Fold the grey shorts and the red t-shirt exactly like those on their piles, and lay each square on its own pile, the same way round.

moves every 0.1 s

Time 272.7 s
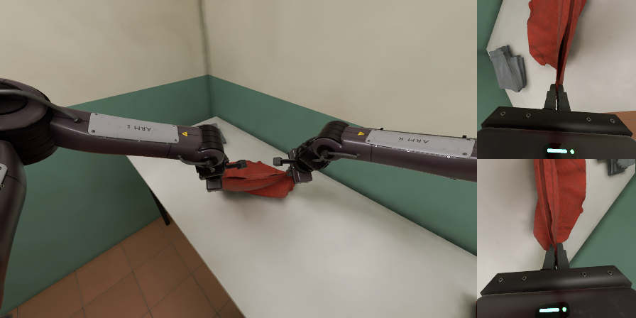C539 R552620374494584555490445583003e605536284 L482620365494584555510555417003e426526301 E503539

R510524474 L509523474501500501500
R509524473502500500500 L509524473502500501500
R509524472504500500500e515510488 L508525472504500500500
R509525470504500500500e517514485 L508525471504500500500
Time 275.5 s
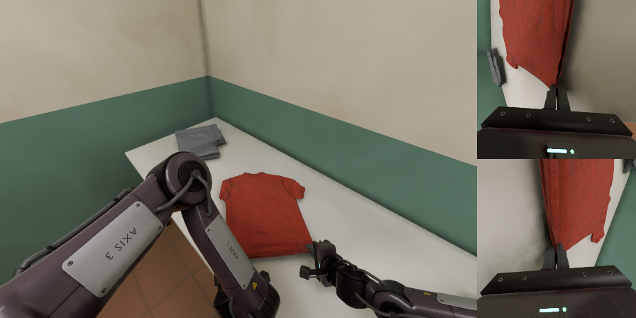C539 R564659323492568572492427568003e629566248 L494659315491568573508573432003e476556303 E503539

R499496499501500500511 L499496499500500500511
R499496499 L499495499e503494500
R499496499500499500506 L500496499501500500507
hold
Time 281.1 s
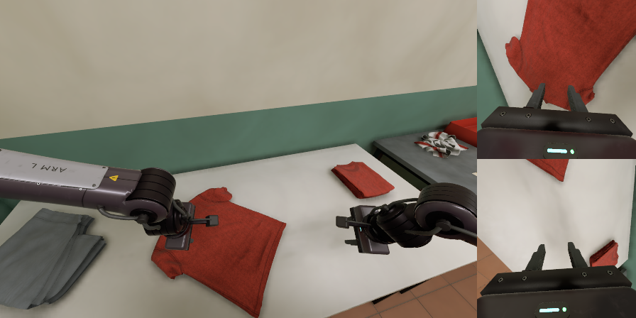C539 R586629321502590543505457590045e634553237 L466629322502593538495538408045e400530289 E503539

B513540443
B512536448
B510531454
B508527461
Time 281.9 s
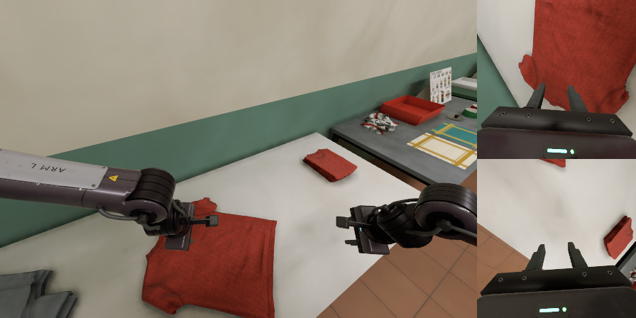C539 R586629321502590543505457590045e634553237 L467629321502593538495538408045e401530289 E503539

hold
hold
hold
hold
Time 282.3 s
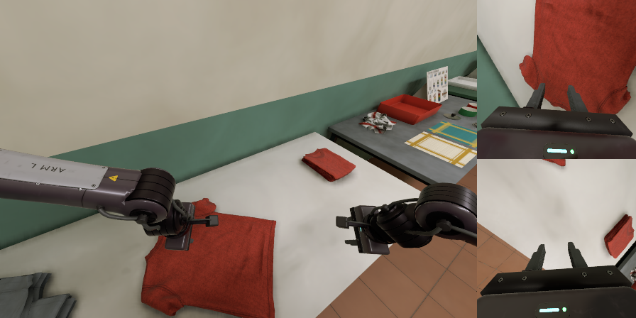C539 R585629321502590543505457590045e633553237 L466629321502593538495538408045e400530289 E503539

hold
hold
E499505
E495523
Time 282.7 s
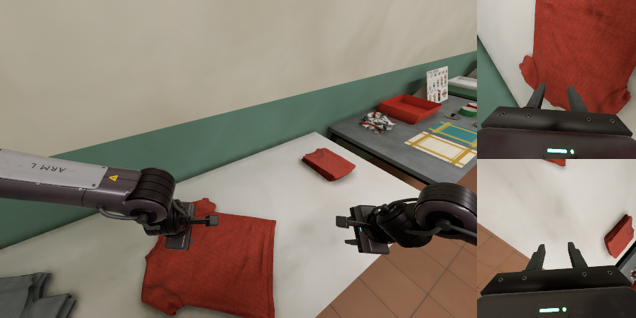C539 R585629321502590543505457590045e633553237 L466629322502593538495538408045e400530289 E503539

E491547
E488561
E490553
hold
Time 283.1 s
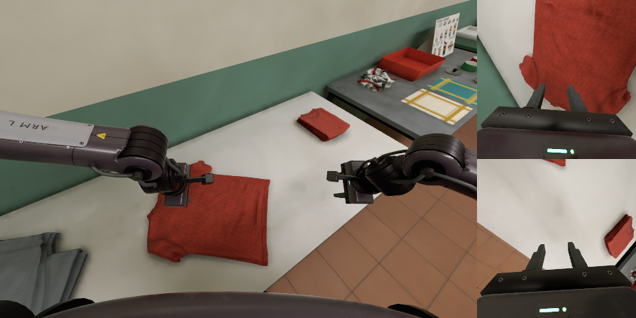C552 R581624327500590543501457590045e633548246 L462624323500593538499538407045e398525288 E501552

hold
hold
hold
hold
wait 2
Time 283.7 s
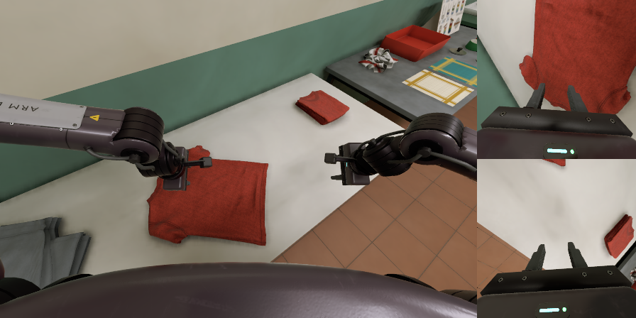C554 R581623329500590543501457590045e632547248 L462623324500593538500538407045e397524288 E500554

R488501504498501500500 L496501510499501500500
R476503509496501500500 L493503521497501500500
R468504514495501500500 L490506529496501500500
R464505516495502500497 L489507533496502500500
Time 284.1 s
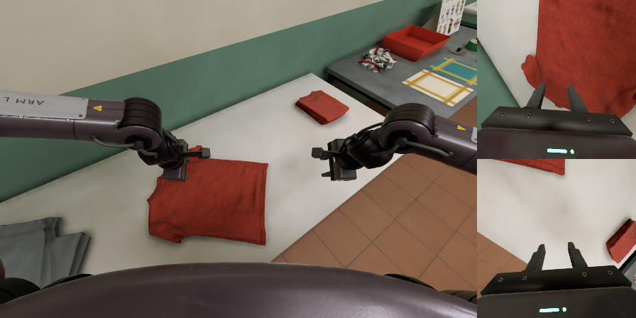C554 R572625333500592538502462592045e629547261 L459625332500594534498534406045e396526288 E500554

R461506516494502500500 L489507535495502500500e503511507
R460507515493502500500 L489507535495502500503e506513510
R460508516493502500500 L488509535494502500500
R460510516492502501500e461495545 L489509536494502500500e508505509
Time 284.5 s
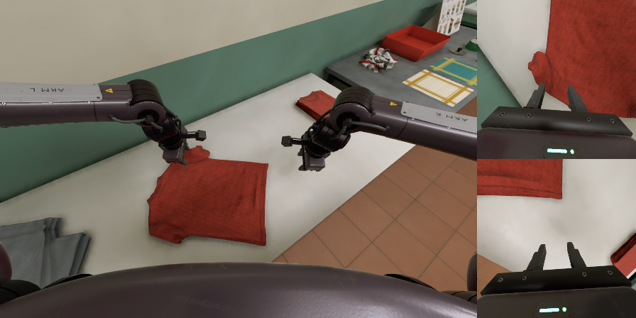C555 R555628340502596528505472596042e616547283 L455629348501597526495526404045e399530291 E500554

R462511516492502501500e458489540 L491510534494502500500e520506517
R466510515492502500500e458491534 L492511531493503501500
R471511513492502500500 L493511527493503501500
R476512511492503501497 L495511523494502501500
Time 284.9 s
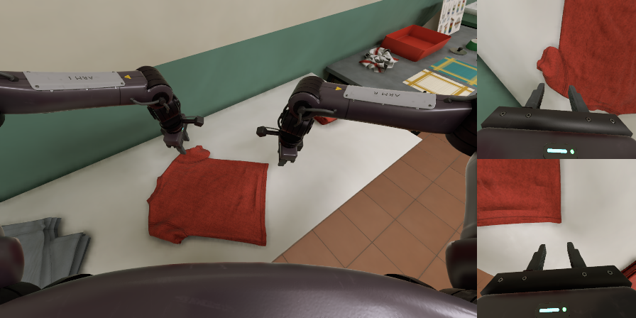C555 R540633347502599516508484598042e599544298 L451633362501599515491515402048e408532298 E500554

R480512509492502501500 L498511517495502500500
R484513507494501501500e472502514 L499512513495501500500
R487513506495500501497e474499511 L499512510496500501500
R489513506496500501500e476503509 L500512509497500501500
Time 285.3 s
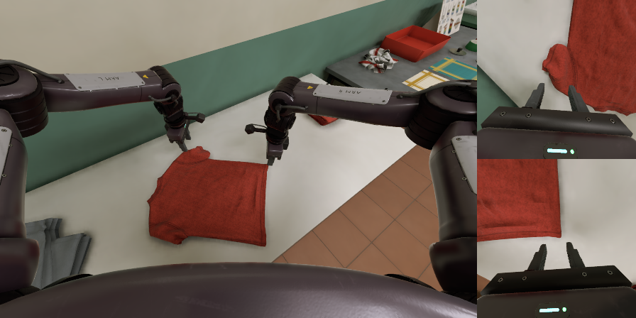C555 R533640351501600505511495599039e587545304 L450640369501600507489507401048e418537303 E500554

R491513505497500500500 L499512507497500500500
R492511504497500500500 L500509506498500500500e516517507
R495512502497500500500 L500510503498500501500
R497511501497500501500 L500510502497500501500
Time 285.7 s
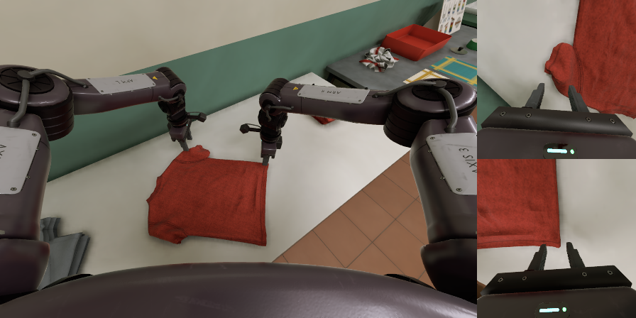C555 R529645353501600500511500599039e579548306 L450644372500600503489503401048e424542306 E500554

R498509500498500501500 L501508501
R499508499498500500500 L502506499499500500500
R500504499 L500503498
R500500499
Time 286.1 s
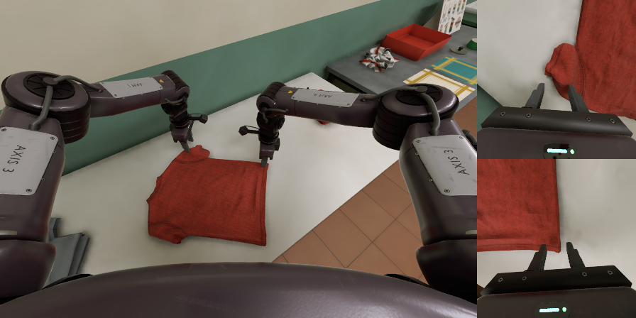C555 R528648353500600496511504599039e576550307 L450647372500600500489500401048e427545307 E500554

hold
hold
L501499499
hold
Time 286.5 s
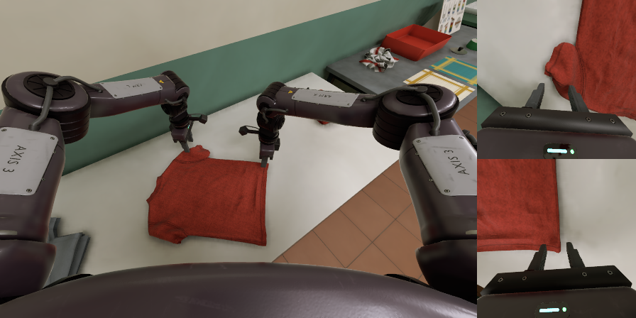C555 R528648353500600497511503599039e577550307 L450647373500600501489501401048e427545307 E500554

R502500499
hold
hold
R501499499
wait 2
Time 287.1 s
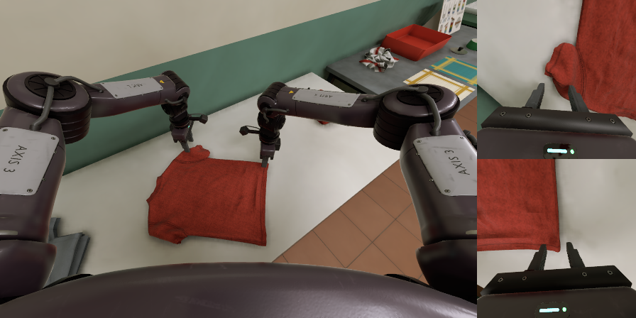C555 R529648354500600497511503599039e577550307 L450647373500600501489501401048e427545307 E500554

R500502499 L500502498
R500505498 L500505497499500500500
R501508498 L500509497
R501509498 L500510498
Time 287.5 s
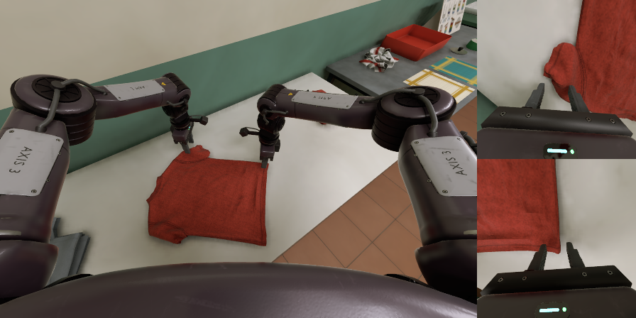C555 R529650354500600497511503599039e576551307 L450649372500600499489500401048e428547308 E500554

R501509497 L500510497
R500508497500500501500 L501510497
R500507498 L501508497
R501506498 L500507497
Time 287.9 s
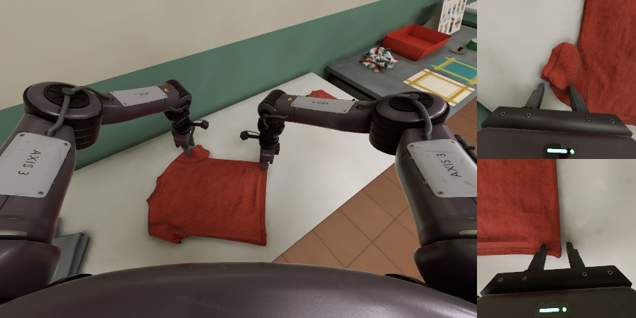C555 R529654353499600496511504599039e576553307 L451654372500600500489500401048e429550308 E500554

hold
R501501499
hold
hold
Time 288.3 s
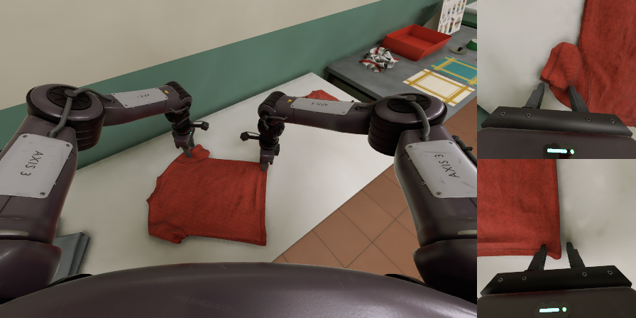C555 R529655353499600496511504599039e576554307 L451655372500600500489500401048e429550308 E500554

R500501499500500500489 L501500499500500500480
hold
hold
hold
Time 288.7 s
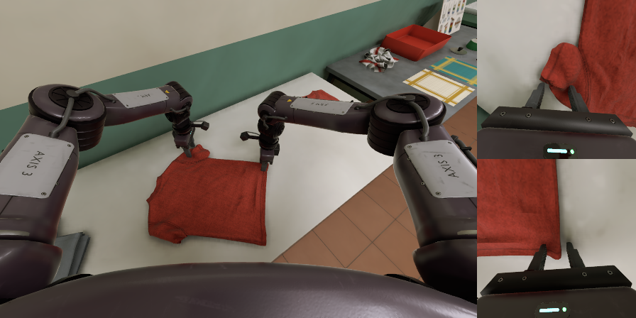C555 R529655353499600496511504599037e576554307 L451655372500600499489499401042e430551308 E500554

hold
hold
hold
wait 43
R501501499501500500490 L500500498500499501490
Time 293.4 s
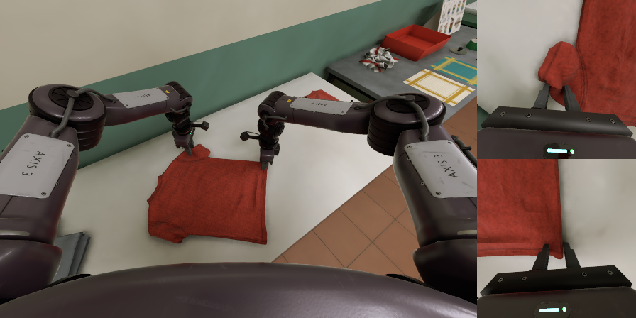C555 R529655353499600496511504599029e576554307 L451655372500600499489499401028e430551308 E500554

R501501499501500500490 L500500498500499501490
R501501499500501500490 L500500499500500500490
hold
R500501499500500500496 L500500499501500500497
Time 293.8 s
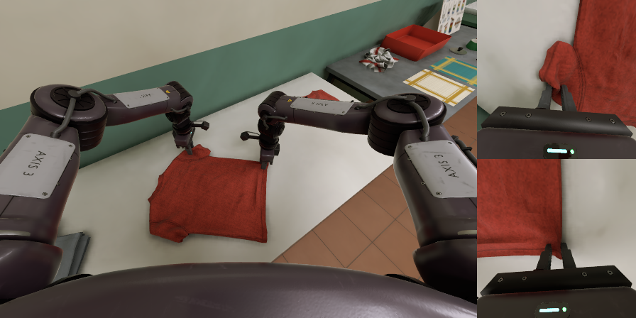C555 R529655353499600496511504599019e576554307 L451655372500600499490499401018e430551308 E500554

hold
L500500498500500500500
hold
R500501499501500500500
